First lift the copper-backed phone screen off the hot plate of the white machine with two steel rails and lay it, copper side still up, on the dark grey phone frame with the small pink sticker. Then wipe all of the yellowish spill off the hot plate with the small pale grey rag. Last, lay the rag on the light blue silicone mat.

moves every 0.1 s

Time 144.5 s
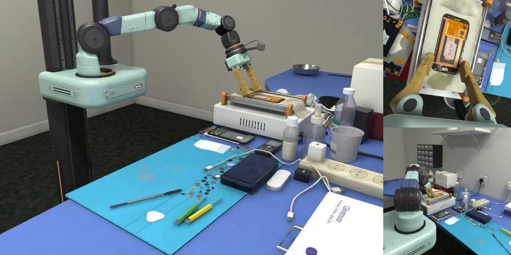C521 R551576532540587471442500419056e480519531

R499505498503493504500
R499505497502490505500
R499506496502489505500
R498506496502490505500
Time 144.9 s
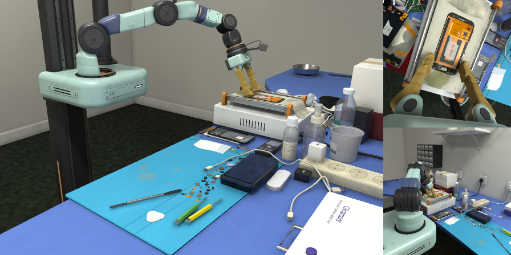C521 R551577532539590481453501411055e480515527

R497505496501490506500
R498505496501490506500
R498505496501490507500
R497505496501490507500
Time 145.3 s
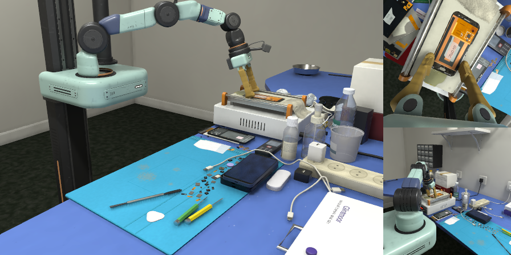C521 R550577531534594490466502406055e481516524

R496506496500491506500
R497505497499494504500
R497505498
hold
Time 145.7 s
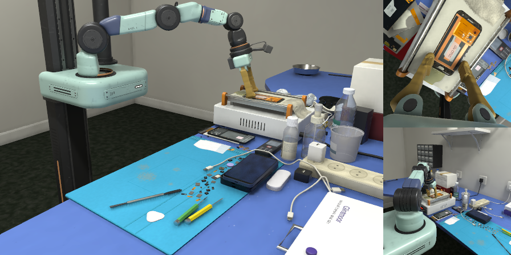C521 R550577530531595493473502404055e482518523

hold
R498500499498503500504
R498496500498507499500
R499495502497511497500
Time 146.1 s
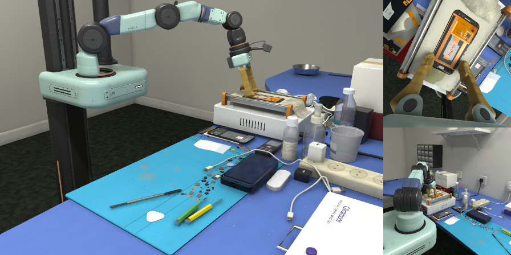C521 R550576530532594489466500406054e482517524

R500497503497514496500
R500500503497513496500
R500501502498511497500
R500503501499506498500
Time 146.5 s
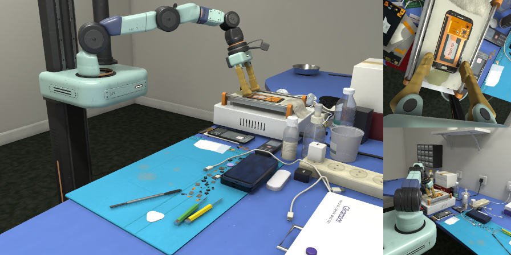C521 R550576532534592480450499413059e481519527

R500505500
hold
hold
hold
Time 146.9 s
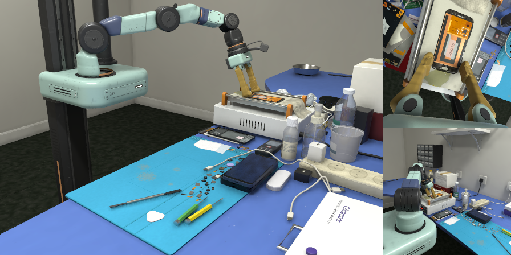C521 R550577532534592479450500414059e481519528

R499501499500499501500
R498501498501498502500
R498501497501497502500
R498501497501497503500
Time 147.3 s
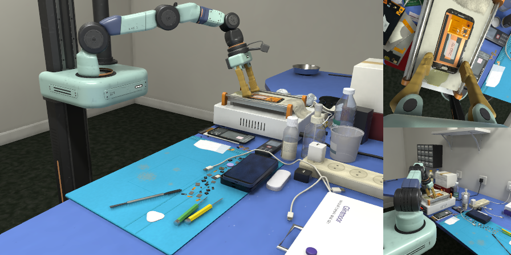C521 R549577531533593482452500412059e481518527

R499501497501497504500
R499501497502497505500
hold
R499501499500499501500
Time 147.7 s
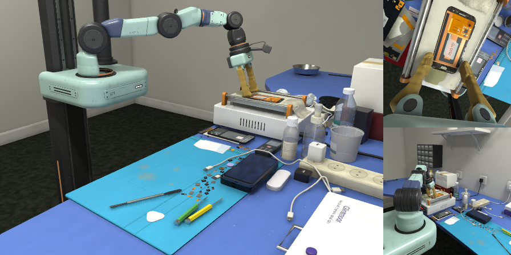C521 R549577530529595485455500411059e483524525

R499501499
hold
hold
R500499501499501499495
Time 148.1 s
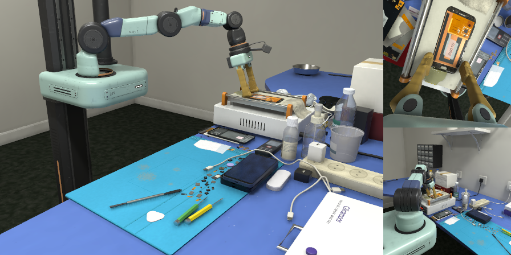C521 R549577530529594485455500411059e483523525

R500497502499503498500
R500499502
R499502500500501500500
R500504499
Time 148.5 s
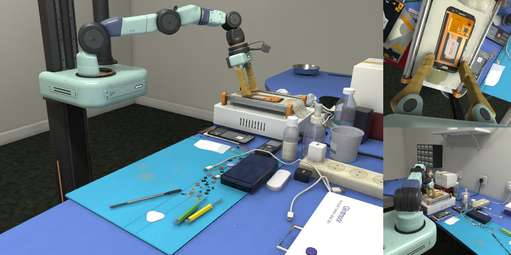C521 R549577531530594483453500412054e482521526

R500504499
R500506499
R500507499
hold
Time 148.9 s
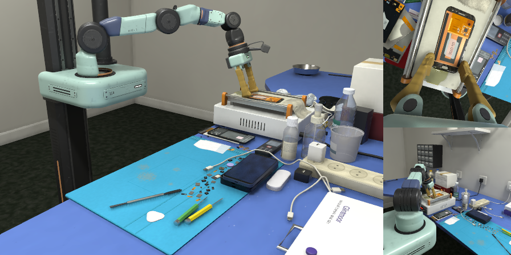C521 R549577531531594484453501412054e482521526

hold
R501503499499500501503
R501499499
R503498498498501498500
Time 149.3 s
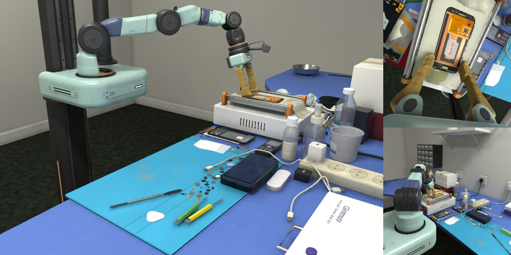C521 R549576531531594483453500412055e482521526

R504499497498501497500
R502501498
R501504499499501499500
R501505500
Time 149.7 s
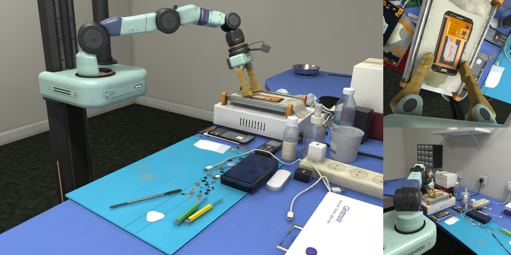C521 R550577530534592481451500413057e482520526

R501507500
R501507500500500501500
hold
hold
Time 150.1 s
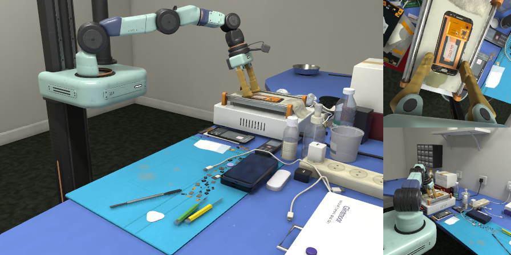C521 R550577530534592481451500413057e482521526

R501507500500500501497
hold
hold
hold
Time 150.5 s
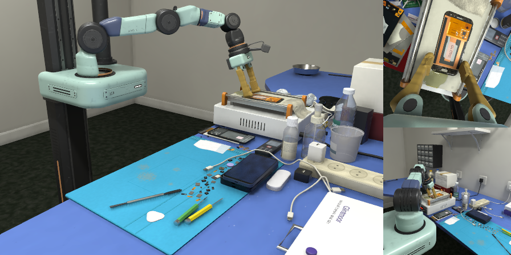C521 R550577530534592481451500413056e482521526

hold
hold
R501507499500500501492
hold
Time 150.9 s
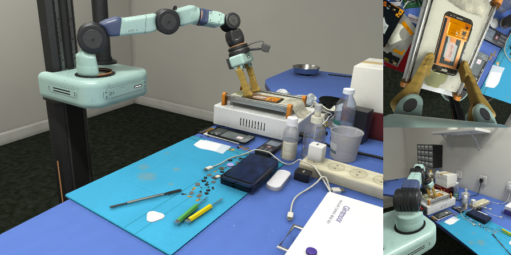C521 R550576530534592481451500413050e482521526

hold
R501508500
hold
hold
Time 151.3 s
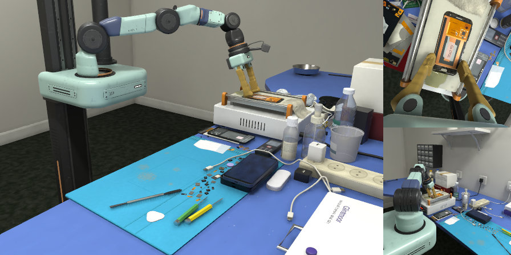C521 R550577530534592481451500413050e482521526

R502501499499499499500
R504495498499497497500
R508492495499495496500
R510492491500494495500
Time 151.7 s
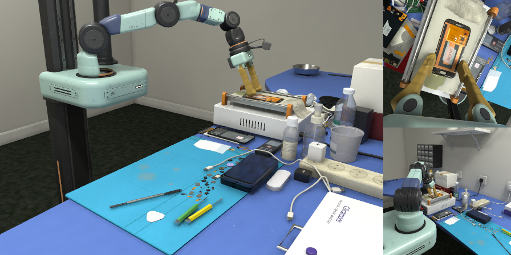C521 R552575529538590482456501410048e481516526

R514494487501492493500
R512497491501493495500
R506499496501497498500
R501500500
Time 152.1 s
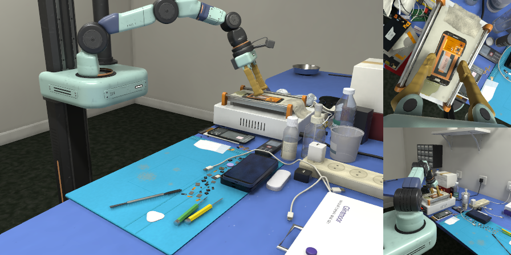C521 R556574526544589486463505407048e481513522

hold
hold
R504500497501498499500
R509499493501495497500
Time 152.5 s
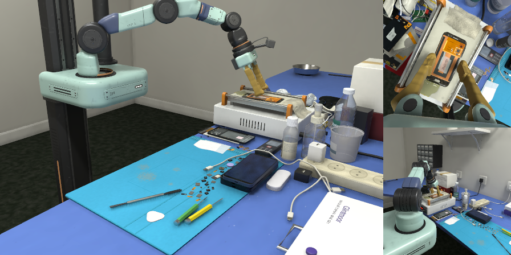C521 R557573525546588488465506407048e481513522

R514499488502492495500
R517499487502490494500
R516499488502491494500
R513499491501493494500
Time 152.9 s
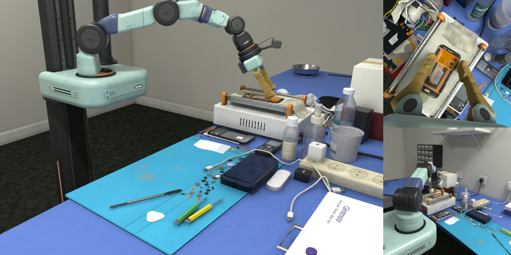C521 R564573520554584497478511403048e482514517

R508501494501495496500
R504504496
R502505498
R501506500
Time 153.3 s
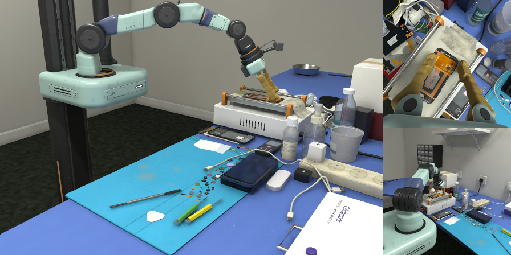C521 R565575519555583499481512403048e483516515

R501504502
R501502504
R501500505
R500500505
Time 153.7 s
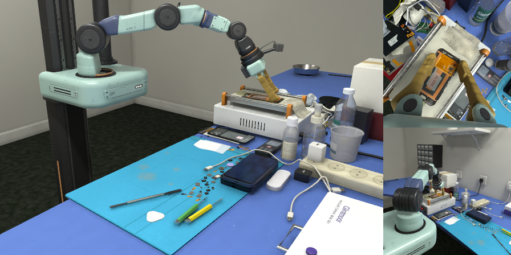C521 R566575520556583499481512402048e483517516

R500500505
R500501506
R501501506
R501501506
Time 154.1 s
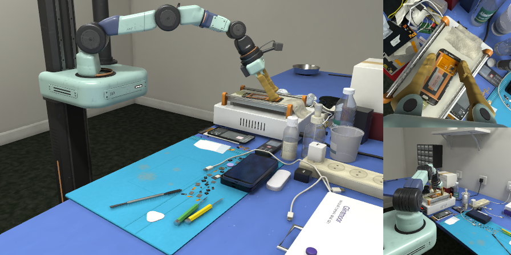C521 R566575522556583499481512402049e483518517

R501502506
R501502506
hold
hold
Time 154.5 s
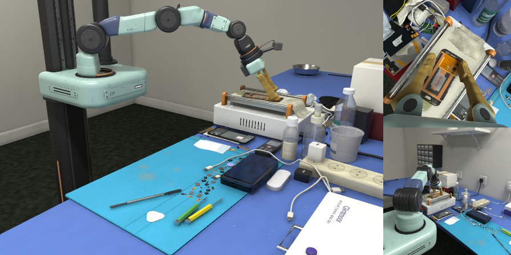C521 R566575524556583499481511402049e483519518

hold
R498498502500499500540
R496495504500496501540
R495495504498492501540
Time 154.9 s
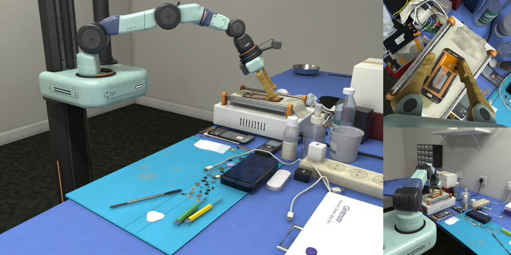C521 R565574525555583501485511402060e483517518

R495497503497488502540
R494499504496484503524
R494501504496483503500
R494501505496483502500
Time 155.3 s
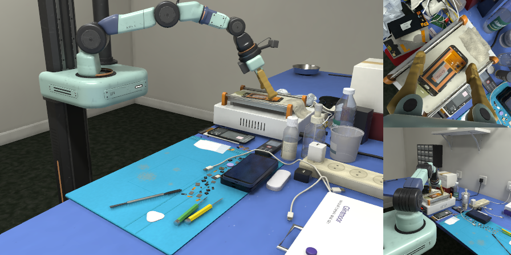C521 R563574527551586508508504400090e482515517

R493500505496484502500
R494500503496486503500
R496501502497489502500
R498504501499494501500
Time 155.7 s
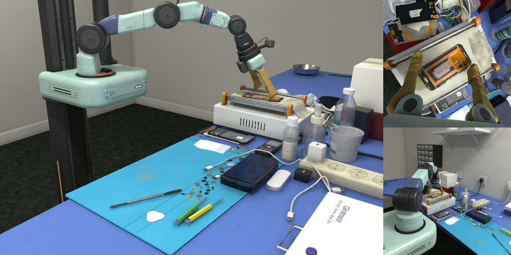C521 R560574529546588513526500404096e483516516

R498506501
hold
R499502500499500500500
hold
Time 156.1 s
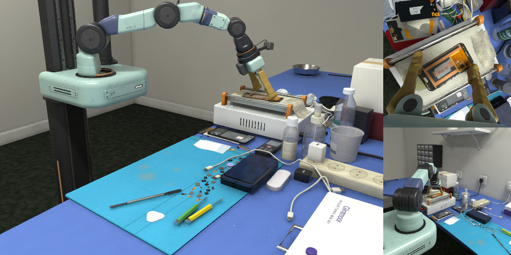C521 R560576529546588512527500404096e483516516

R500500500
hold
R500500500501499500500
R500502499501497500500
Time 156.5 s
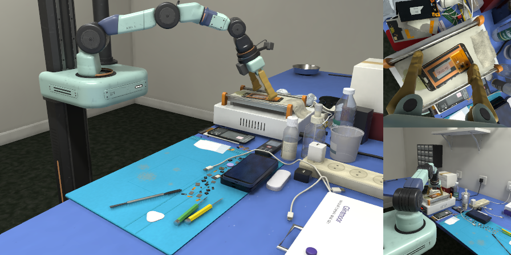C521 R560576529546588514528500404096e483516516

R500503498500496500500
R500504498500497500500
R499503500
hold
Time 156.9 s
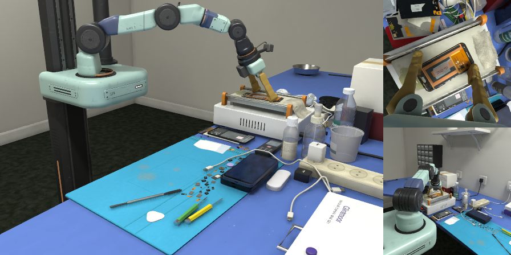C521 R560577528545588515531500405096e483517515

R500500500
hold
hold
R500500500500498500500
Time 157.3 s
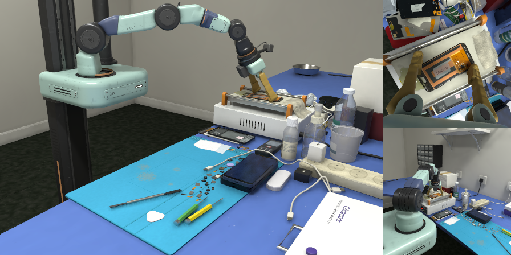C521 R560577528546588515531500405096e483517515

R500500500499496500500
R500500500500496499500
R500500501500496499500
R499500501500496499500
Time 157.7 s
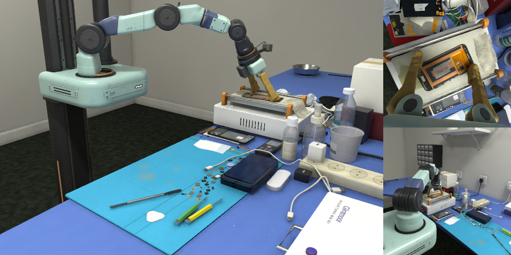C521 R560577529545587518537499407096e483517514

R500500500500496499500
R500501500501496499500
R500501500501495499500
R500501500500495500500
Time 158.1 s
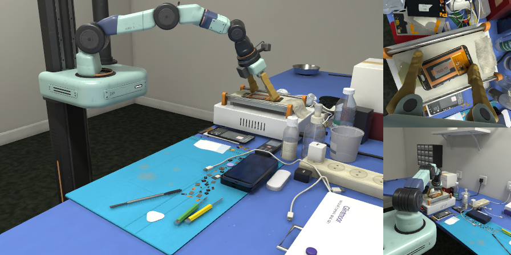C521 R560577529546586522543500410096e483517513

R501501501500496500500
R501501501500496499500
R500501501500496499500
R500501500500496500500
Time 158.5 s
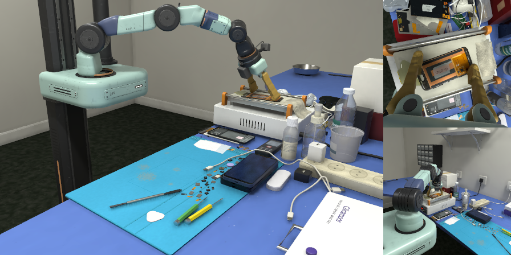C521 R560577529545586524548500412096e483517513

R499501500500496500500
R500501500500497499500
hold
hold
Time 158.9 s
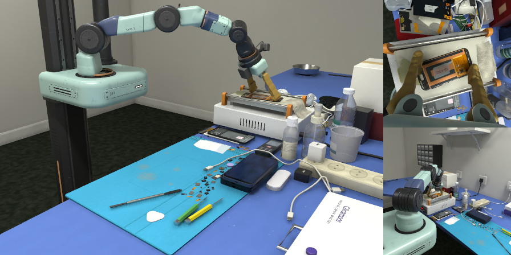C521 R560577529545585526551500414096e483518512

R499500499500503501500
R499498498500507501500
R499499498499511501500
R499500498499513501500
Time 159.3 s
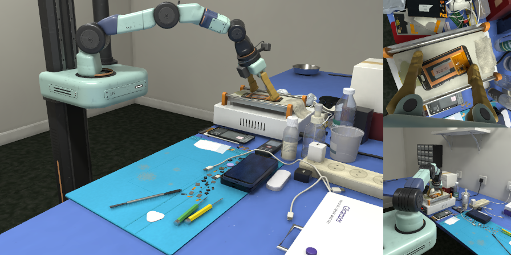C521 R560577529546586520541500409096e483516513

R500501499500509501500
R500502500500502500500
R500502501500493499500
R500500502501486497500
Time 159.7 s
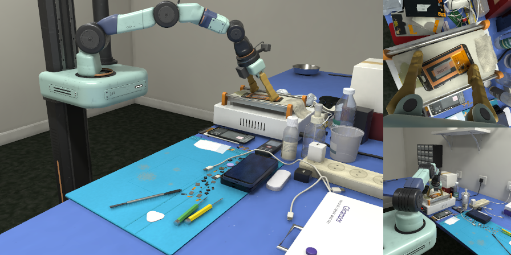C521 R560577529547586520539500408096e483515514

R500500502502483497500
R500501502502482497500
R500501502502482498500
R500501502501483498500
